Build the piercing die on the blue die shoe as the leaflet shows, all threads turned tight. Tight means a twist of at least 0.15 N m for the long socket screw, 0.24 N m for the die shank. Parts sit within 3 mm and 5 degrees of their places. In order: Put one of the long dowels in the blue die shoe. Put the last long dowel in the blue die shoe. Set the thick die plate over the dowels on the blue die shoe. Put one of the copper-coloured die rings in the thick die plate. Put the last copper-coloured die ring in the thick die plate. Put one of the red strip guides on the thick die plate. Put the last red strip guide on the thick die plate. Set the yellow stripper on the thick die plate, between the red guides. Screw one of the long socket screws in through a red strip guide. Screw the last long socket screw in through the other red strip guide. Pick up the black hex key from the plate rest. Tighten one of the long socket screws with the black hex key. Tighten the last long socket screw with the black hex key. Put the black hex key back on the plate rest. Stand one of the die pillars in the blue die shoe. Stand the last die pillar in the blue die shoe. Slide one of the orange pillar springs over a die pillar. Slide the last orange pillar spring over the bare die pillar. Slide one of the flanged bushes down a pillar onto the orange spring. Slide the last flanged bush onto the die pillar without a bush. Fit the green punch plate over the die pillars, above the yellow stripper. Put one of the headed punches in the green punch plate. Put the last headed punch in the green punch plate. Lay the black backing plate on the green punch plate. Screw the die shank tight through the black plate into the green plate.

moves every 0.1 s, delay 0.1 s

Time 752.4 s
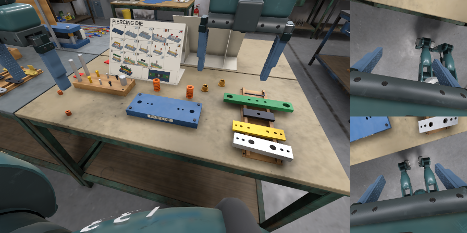C544 R528539320499600500595501469110e586498274 L433543318500600500595500469110e380504267 E518544

hold
B500501500
B501504498
B502509496
B502513494
B503517493
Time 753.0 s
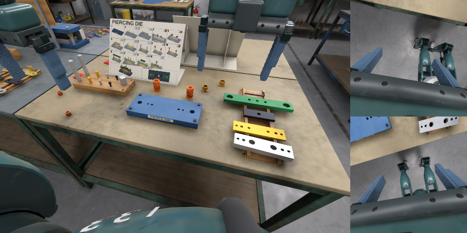C544 R528539321499600501595501469110e585498274 L433543318500600501595500469110e379504268 E518544

B504521491
B505525489
B505528488
B505531486
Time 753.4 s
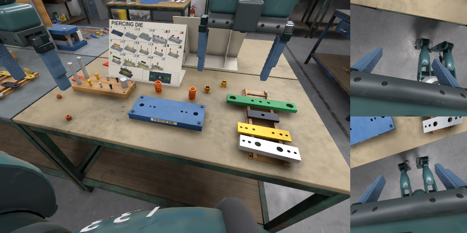C544 R528539321499600501595501469110e584498274 L433543318500600500595500469110e379504268 E518544

B506534485
B507536484
B507538484
B507538484
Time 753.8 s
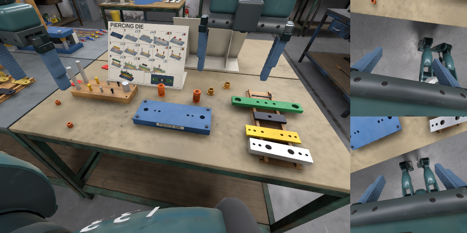C544 R528539320499600500595501469110e586498274 L433543318500600500595500469110e380504267 E518544

B507539483
B507539483
B507539483
B507538483
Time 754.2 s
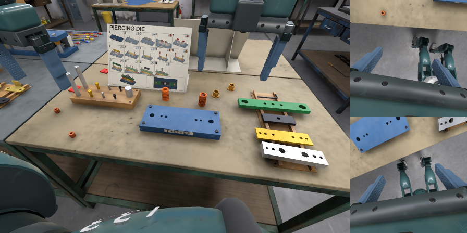C544 R528539321499600500595501469110e584498274 L433543318500600500595500469110e379504269 E518544

B507537483
B507536484
B506533486
B505530487
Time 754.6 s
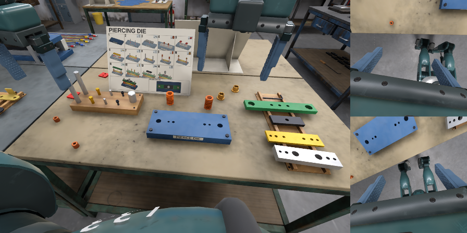C544 R528539321499600500595501469110e585498274 L433543318500600500595500469110e379504268 E518544

B505527488
B505524490
B504520492
B503516493
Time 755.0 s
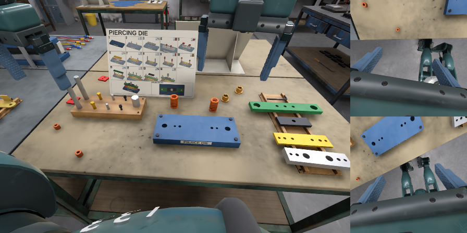C544 R528539320499600500595501469110e585498274 L433544318500600500595500469110e380504268 E518544

B502512494
B501508496
hold
hold
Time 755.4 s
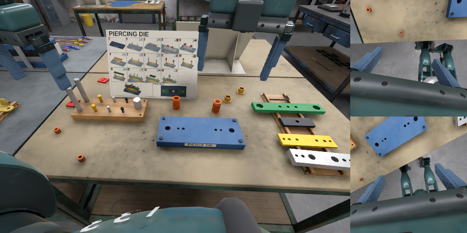C544 R528539320499600500595501469110e586498274 L433544318500600500595500469110e381504267 E518544

hold
hold
hold
E499500
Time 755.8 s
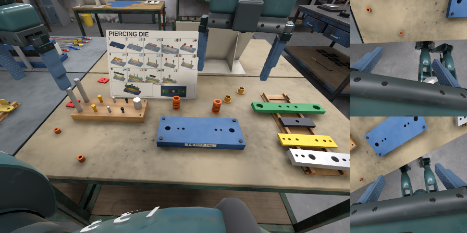C544 R528539321499600500595501469110e586498274 L433543318500600500595500469110e380504267 E518544

E484499
E459497
E435496
E429495
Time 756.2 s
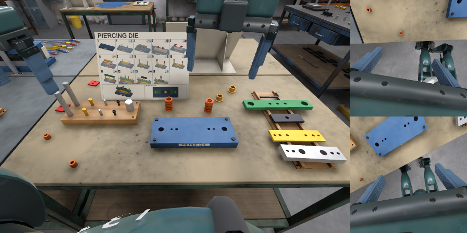C544 R516539323499600500598501481110e579498284 L422544309500600500598500482110e376504251 E511544

E446497
hold
hold
hold
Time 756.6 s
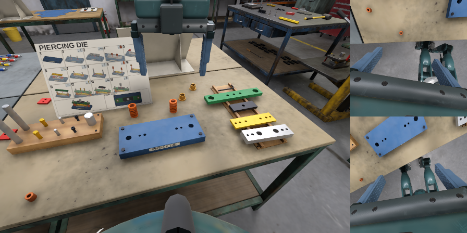C543 R498540324499600500600501500110e567498298 L409544293500600500600500500110e374505228 E500543

hold
hold
hold
R508503499500504500500
R519507498500508500500
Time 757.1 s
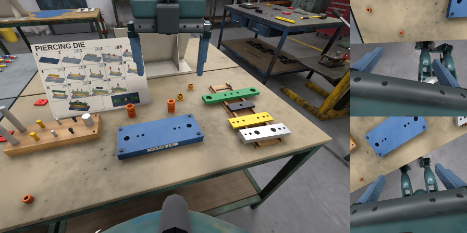C543 R498540324499600500600501498110e568498298 L408544292500600500600500501110e374505227 E500543

R533511498500514500500
R543514497500519500500
R550517496500522500500
R553518495499523500500e548506482
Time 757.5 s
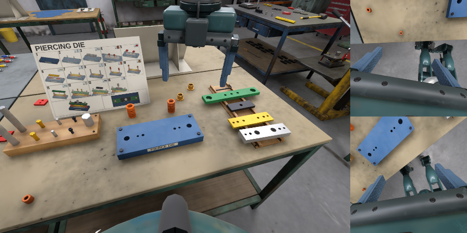C543 R515546323499600501596501473110e585501294 L408544292500600500600500501110e374505227 E500543

R555519495499524499500
R556519496500525499500
R556519496500525499500
R554518495499524500500
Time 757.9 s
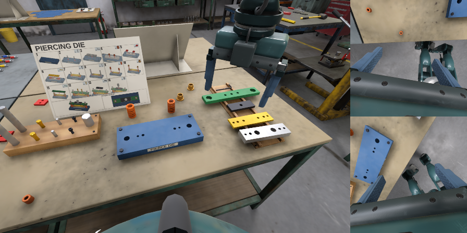C543 R538554321500600501581501441110e604506285 L408544292500600500600500501110e374505227 E500543

R554518495499523500500e538516470
R555519495500524499500e535517468
R554519496500524499500e532519468
R554519496500524499500
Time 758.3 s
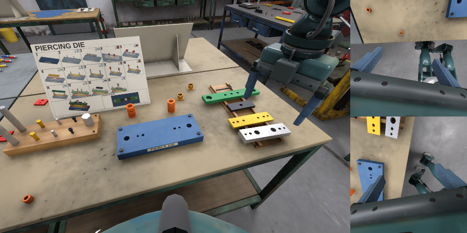C543 R561562319499600500555501417110e620513272 L408544292500600500600500501110e374505227 E500543

R551517496500522499500
R545515496500520499500
R533511497500514499500
R522508498500509499500
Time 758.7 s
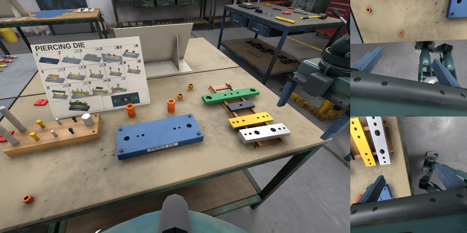C543 R580568318500600500530500405110e628522261 L408544292500600500600500501110e374505227 E500543

R511504500500505500500
hold
hold
hold
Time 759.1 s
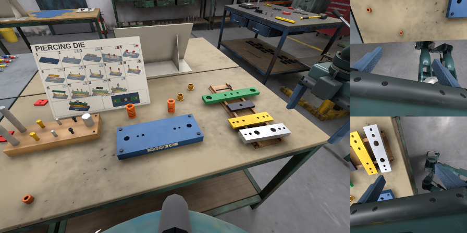C543 R583569318500600500526500403110e629524259 L408544292500600500600500501110e374505227 E500543

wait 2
L500500501
L499500504502499500500
L497501509505499500500
L495501513507498499500e498504498
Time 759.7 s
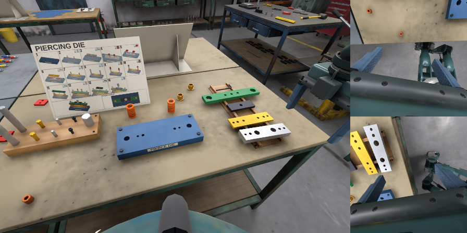C543 R583569318500600500526500403110e629524259 L408544294500600504600500501110e374505227 E500543

L494501518509498499500e499503498
L492500523512497500500e499504498
L490499527514497500500e497507498
L487497531516496499500e497507497
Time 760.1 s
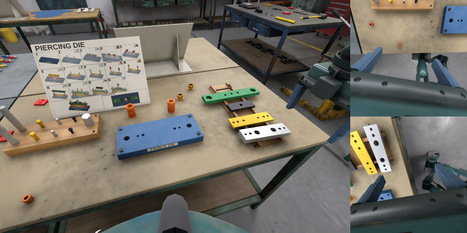C543 R583569318500600500526500403110e629524259 L404544305500598522600499506110e373507227 E500543

L484495535518496500500e496508497
L482493537521497501500e497509498
L480490540523497501500e496511497
L478485542524497502500e495512497
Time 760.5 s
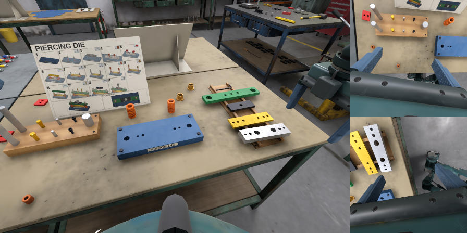C543 R583569318500600500526500403110e629524259 L397541319498589546600497509110e372511225 E500543

L476481542525498503500e496511499
L475478542527499504500e495514497
L475473540529500505500e496514499
L476469538529501507500e496513500
